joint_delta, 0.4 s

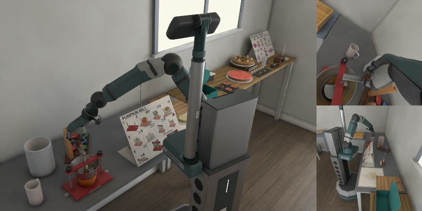R joints -69 26 96 22 1, 263 583 214, -1 0 -100, 36 93 0, 11, tips 16 34 125, 24 60 125, 6 59 125. Torso joints 569. Base. Camera -878 866 1039, 74 -47 -48, -53 -85 2

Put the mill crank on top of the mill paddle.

R502508511485516489t500514496i499495498m500491496 B500500500
